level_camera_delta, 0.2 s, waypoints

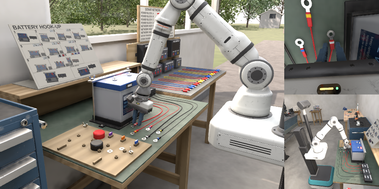R -21 472 1076, -16 98 8, -84 -18 51, 20. Base. Camera 487, 0 30 96, 100 -1 0

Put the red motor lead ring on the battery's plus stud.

R500501500500500500480 B500500500
